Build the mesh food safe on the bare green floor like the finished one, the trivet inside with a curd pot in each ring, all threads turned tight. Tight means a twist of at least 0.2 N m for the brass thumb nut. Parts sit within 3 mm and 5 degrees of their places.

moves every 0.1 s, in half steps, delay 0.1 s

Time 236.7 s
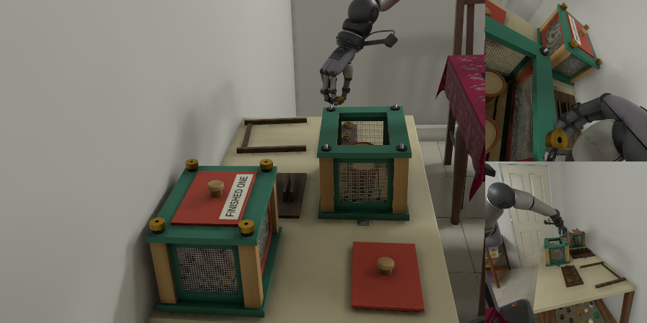C526 R542615552501600500425501434020t512523604i520555606m505555605r492536547e618551608

R461500368498454501500e422532422
R463500367498454501500e423538413
R464500369498454501500e425544403
R467500376498456501500
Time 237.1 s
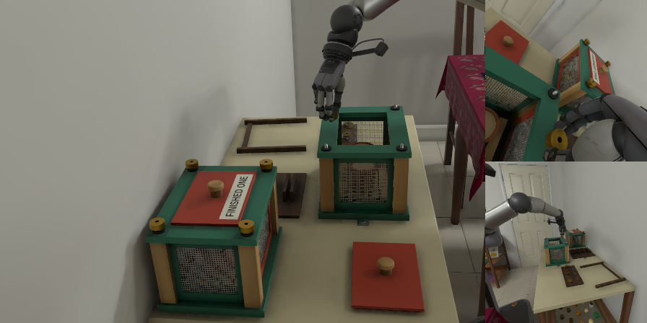C526 R536615532500600500443500418020t512523604i520555606m505555605r492536547e607555598

R470502389498460501500
R480508422498472501500
R489512453501482502500
R497510480
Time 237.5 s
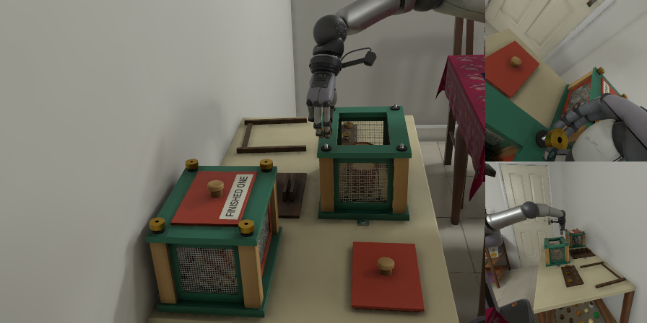C526 R530616514501600500463500407020t512523604i520555606m505555605r492536547e596564580

hold
R502500499498500501500
hold
hold
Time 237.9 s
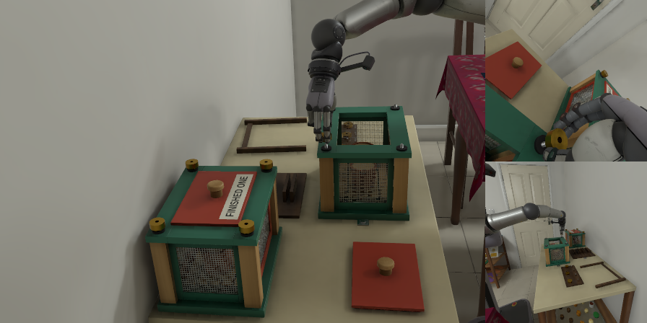C526 R530617514500600500464500407020t512523604i520555606m505555605r492536547e596565578

R503504498
R505512496499502498500
R503516498
R503514498
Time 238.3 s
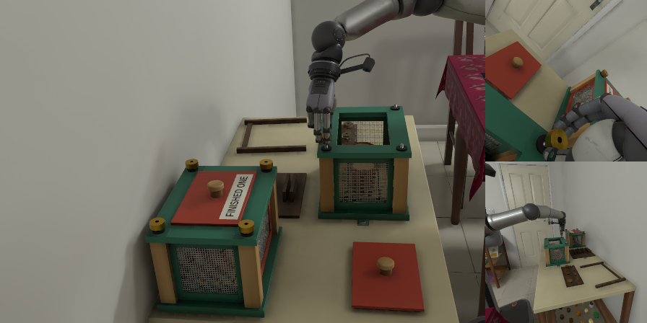C526 R530618513500600499464499407020t512523604i520555606m505555605r492536547e596565579

R502508499
hold
hold
R502502499501510502500
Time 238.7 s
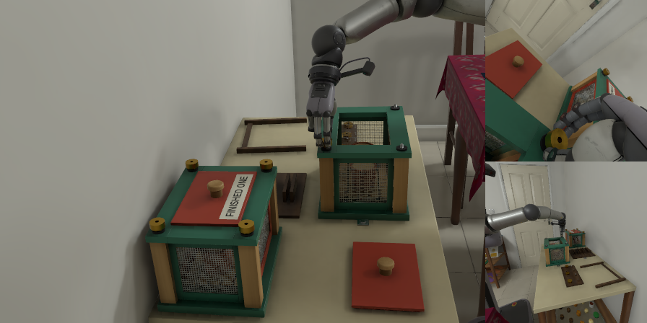C526 R530620513501600499463499407020t512523605i520555606m505555605r492536547e596566579

R500502497501526502500t501511497
R502502496503558500500i499494498
R502502496503588500500
R504502495502608499500e541382425
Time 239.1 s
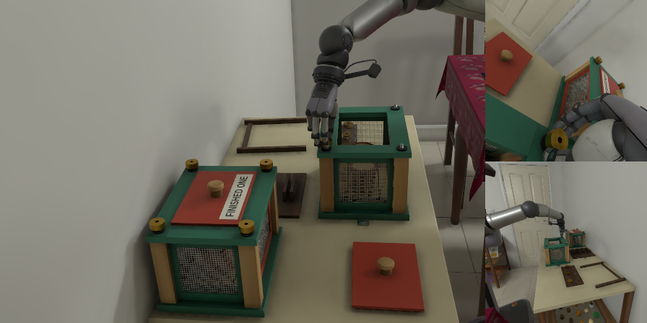C526 R530620513500600500445500417020t512522604i520554605m506555605r492536547e597562579

R503502498500616500500
R502502499500622500500
R501500502501630502500t505512497i500496499
R500500503501636502500e556482333
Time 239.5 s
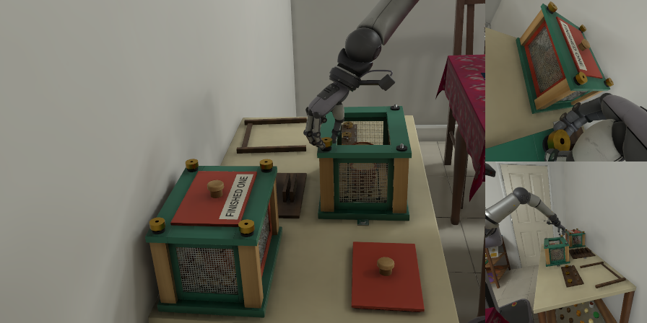C526 R530620513501600500402501480019t511523604i520554605m506556605r492536547e608540553

R501500502501638502500e524522380
R500500500501618502500t501506499i499497499m500497499e494542436
R495500504501574502500t498501500i499499500m500499500
R485500504501528502500t498499500i500501500m500501500e478528507
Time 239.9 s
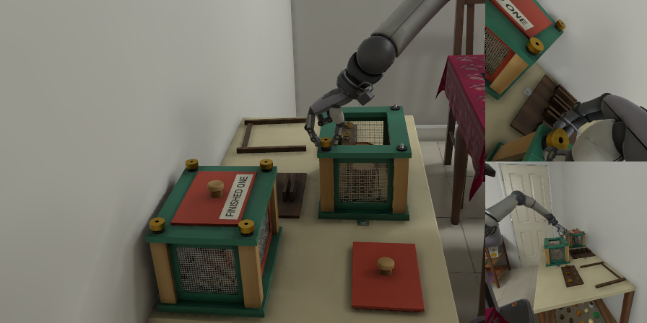C526 R530620513500600500412501548021t512521605i520554605m506555605r492536547e609544538

R469500499501490502500t499498500i500503500m500503500e471526525
R458500495500468500500t500499499i500505500m500505500
R461500492500458500500t502500499i500506500m500506500r500499502
R471500492500456500500t503506499m500504500r500499504
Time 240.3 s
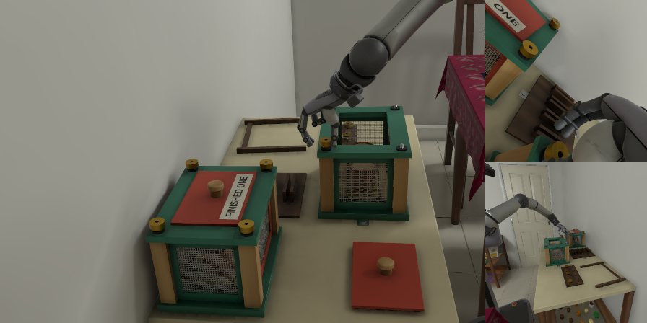C526 R526620513500600500409500541037t510509605i520558605m506559605r492536547e606547541

R479500499501456502500t502511499r500498505
R485498507500454500500t500512499r500499505
R489498516498454501500t498512499r500499504
R496498521498454501500r500500503
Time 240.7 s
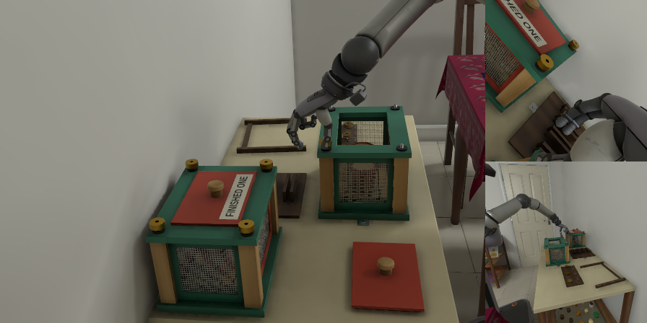C526 R522620512500600500401500516034t518515604i520561605m506562605r492534553e604548546

R504498522500454500500t492507499
R516500518500454500500t491501500
R525500509500454500500t491496501
R529500498500454500500t494492502
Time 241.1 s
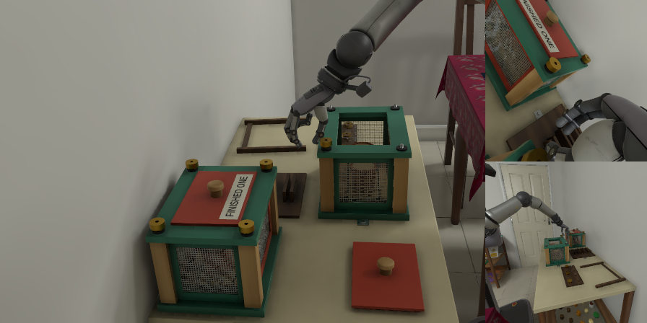C526 R523620516500600500401500487021t512528602i520561605m506562605r492534555e603546558

R527500486500454500500t496489502
R523500477500454500500t500488502
R517500469500454500500t502488501
R513500465500454500500t506491501
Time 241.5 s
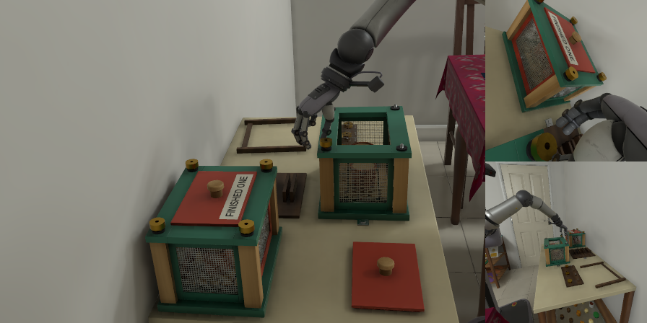C526 R526621514500600500408500461032t504517604i520561605m506562605r492534555e601547566

R509498460500454500500t509494501
R508498461498456501500t511499501
R506498465498456501500t512505501
R502498473498456501500t510511500
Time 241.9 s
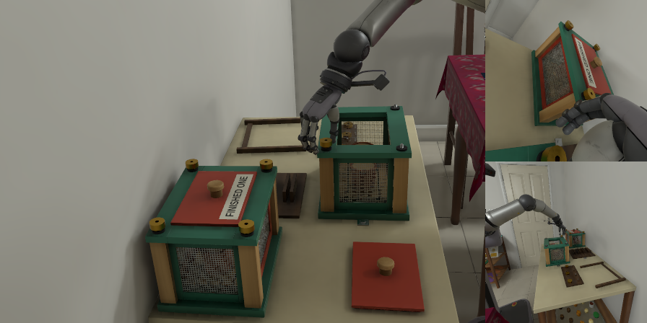C526 R528621508500600501421501439045t512504605i520561605m506562605r492534555e598554570

R495498481498454501500t506513500
R490498490500454500500t502511499
R485496497500456500500t499508499
R485498504498456501500t496506499
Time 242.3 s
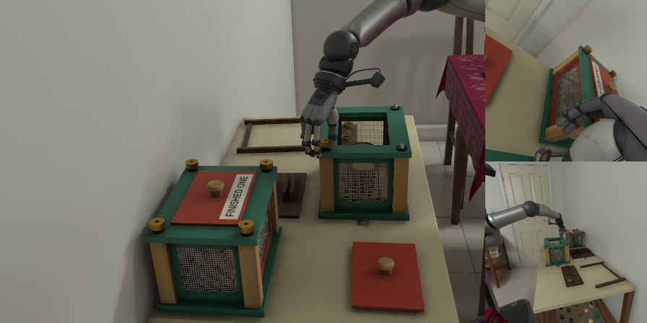C526 R527621505500600501437501422032t520517604i520561605m506562605r492534555e596561571

R487500513498456501500
R496500521498456501500t493500500
R505500526500456500500t491496501
R514502525500456500500t491492502
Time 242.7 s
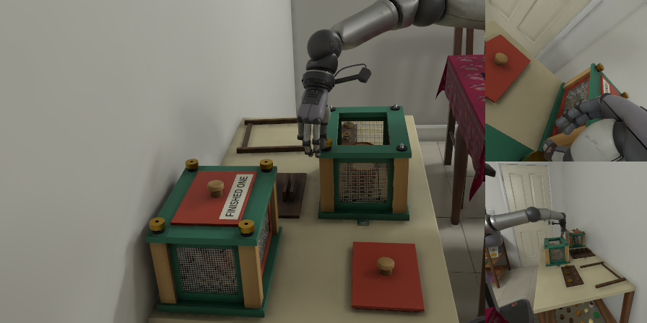C526 R525620507500600500462500407021t516529602i520561605m506562605r492534555e593570570

R520502520500456500500t493487503
R527502519500454500500t496483503
R530502525500454500500t501483502
R527500525500462500500t505486501
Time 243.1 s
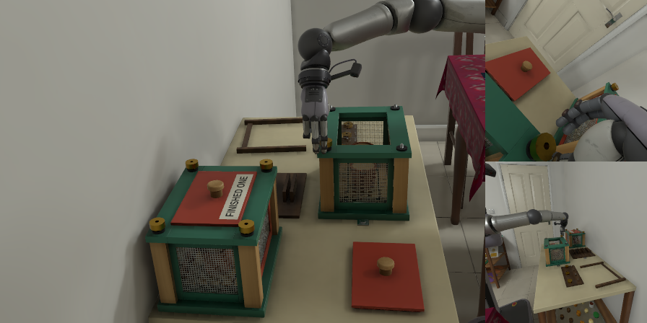C526 R528621511500600500485500401030t505519604i520561605m506562605r492534555e593572570

R515498516500476500500t506493501
R508498507t504502500
Rt502506500
Rt501506500
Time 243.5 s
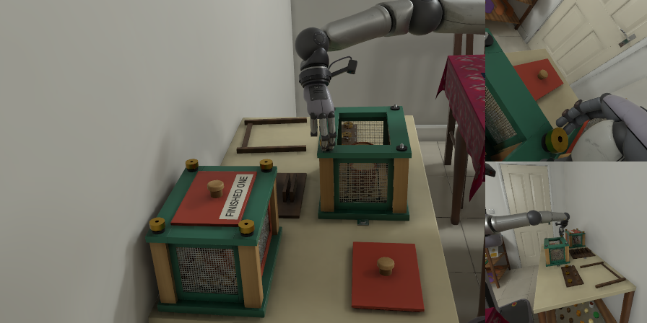C526 R530621513500600500499500400036t512513605i520561605m506562605r492534555e593574571

hold
R502498499
R502498496
R511498479
R521498458e501498494
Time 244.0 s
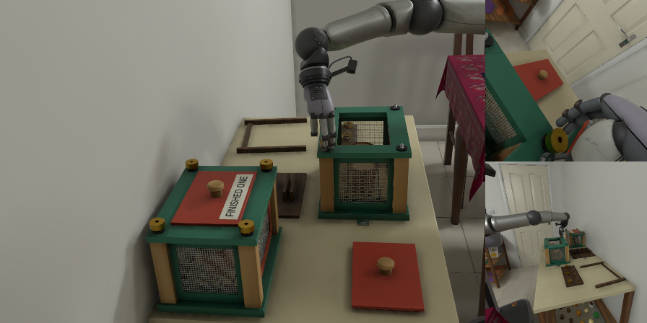C526 R530621513500600500499500400033t512516605i520561605m506562605r492534555e593574571

R523498454e499502493
R517498464t501504499
R507498469t501510499
R496498472t500514499
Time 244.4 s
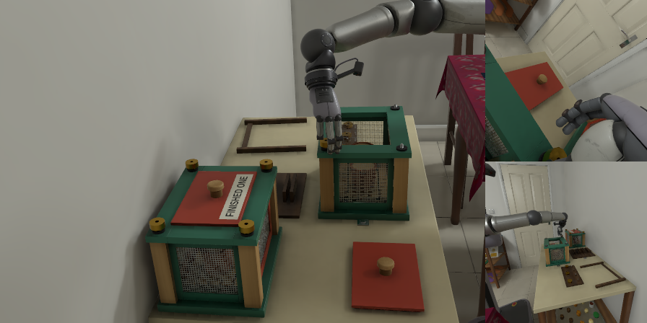C526 R533621508500600500498500400042t513507605i520561605m506562605r492534555e593574570

R482498476t498515499
R472498484t495514498
R468500497t492510498
R470502510t491504499
